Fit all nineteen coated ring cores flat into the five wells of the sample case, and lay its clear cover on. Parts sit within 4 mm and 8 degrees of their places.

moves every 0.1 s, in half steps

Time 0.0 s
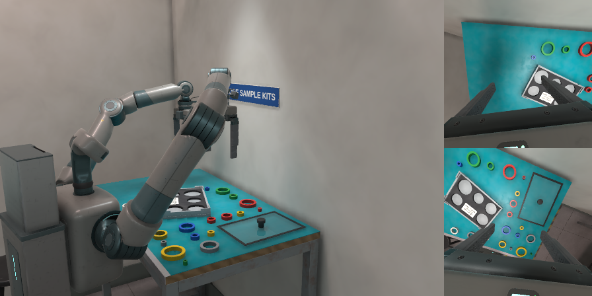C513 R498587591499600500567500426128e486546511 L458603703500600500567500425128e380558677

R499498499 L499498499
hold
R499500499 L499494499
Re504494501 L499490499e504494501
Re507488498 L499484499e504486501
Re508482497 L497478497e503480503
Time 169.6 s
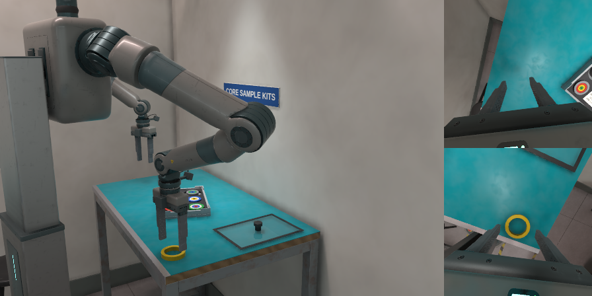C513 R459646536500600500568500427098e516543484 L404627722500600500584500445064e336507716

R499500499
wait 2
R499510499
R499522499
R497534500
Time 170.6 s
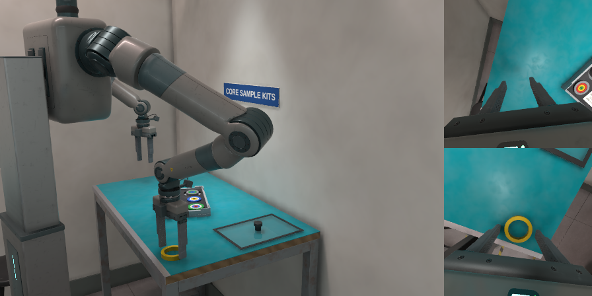C513 R459653536500600500568500427098e515547486 L404627722500600500584500445064e336507716

hold
hold
R499500499500500500467
hold
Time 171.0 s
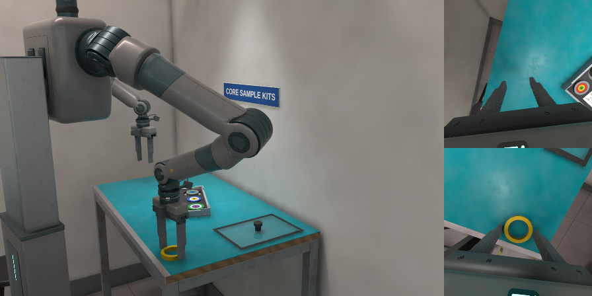C513 R459653536500600500568500427077e515547486 L404627722500600500584500445064e336507716

hold
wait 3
R499486499
R500470500e510482501
R500438508
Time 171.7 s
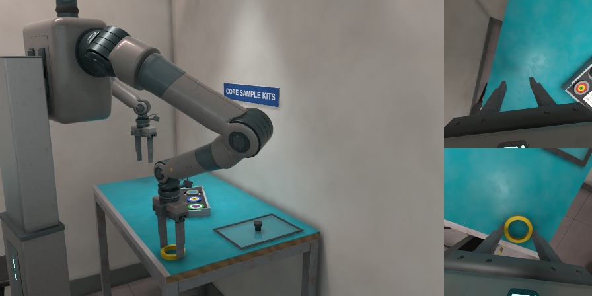C513 R459652536500600500568500427078e515547486 L404627722500600500584500445064e336507716

R501418523
R503420559500498500500
R503442598500496500500
R506468627500494500500
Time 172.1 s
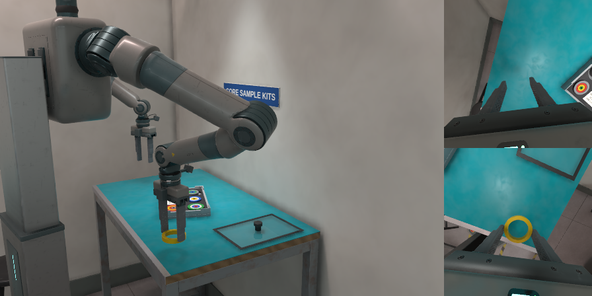C513 R459641543500600500568500427078e519543491 L404626722500600500584500445064e337507716

R505486643500492500500e523518646
R506494647500492500500
R506496647
R505496646500494500500
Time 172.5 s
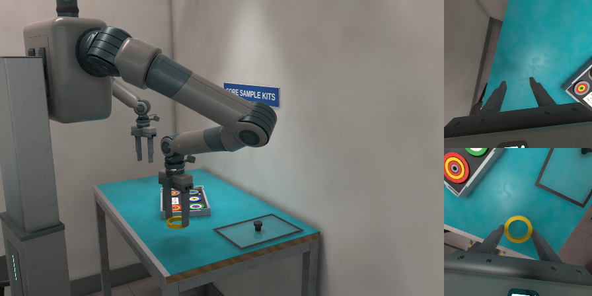C513 R460639566500600499571500430078e522546514 L404627722500600500584500445064e337507716

R505496646503494500500
R506496647503492500500
R506496644
R508496645501494499500
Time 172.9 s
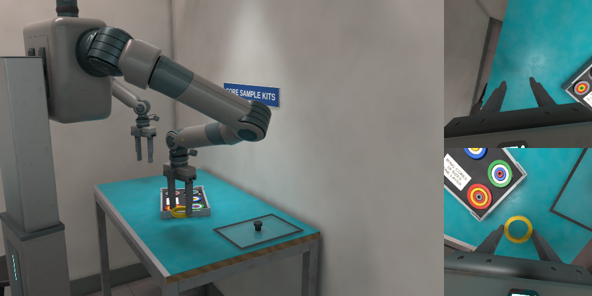C513 R461639590500600500574500433078e521547534 L404627722500600500584500445064e336507716

R506496644501494499500
R506496647501492499500
R508496645
R508496645503492500500
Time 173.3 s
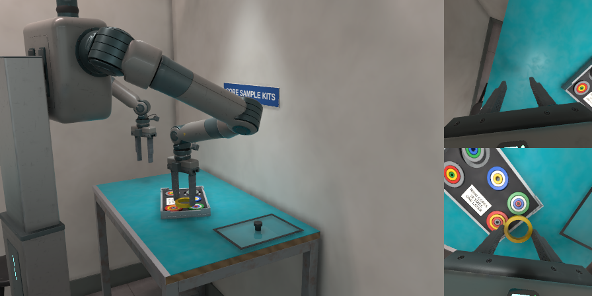C513 R462639613500600499576499435078e516546553 L404627722500600500584500445064e336507716

R508496645503494500500
R506496644503492500500
R508496645
R508496645503494500500
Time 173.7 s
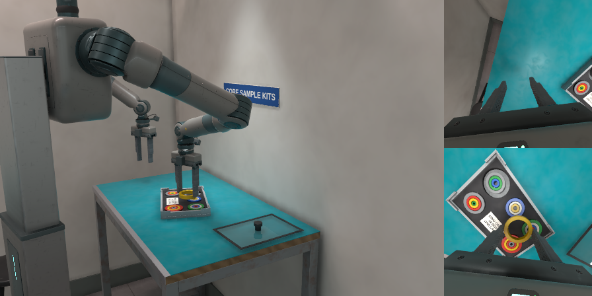C513 R464639637500600499579500438078e509544570 L404627722500600500584500445064e336507716

R506496644503494500500
R506500638501494499500
R507506629501494499500
R504514602
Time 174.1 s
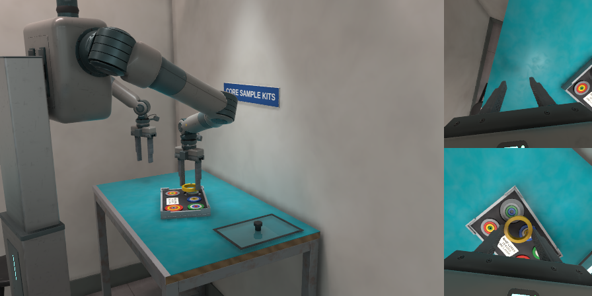C513 R465640660500600499581500441078e497543586 L404627722500600500584500445064e336507716

R503522571503496500500
R502522537
R502518513
hold
